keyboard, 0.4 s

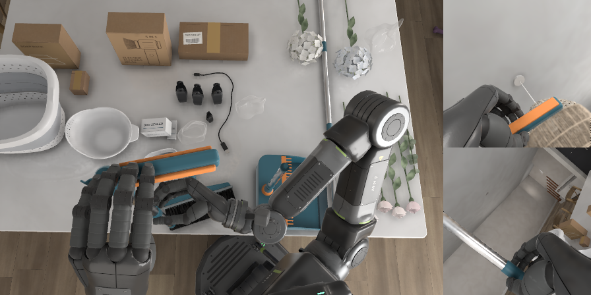R -118 713 80, -92 -7 -39, -38 -8 92, 15, tips 15 30 124, 21 60 125, 4 60 125, -13 58 121, -27 58 109. L -81 389 77, 8 3 100, -12 99 -2, 21, tips 15 -27 124, 21 -64 125, 5 -63 125, -12 -64 121, -27 -61 109. Camera 2171, 1 96 28, 100 -1 0

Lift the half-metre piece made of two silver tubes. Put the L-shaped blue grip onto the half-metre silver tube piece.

R> d2 f1 s3 x14 L> d1 f1 s14 e17 x15
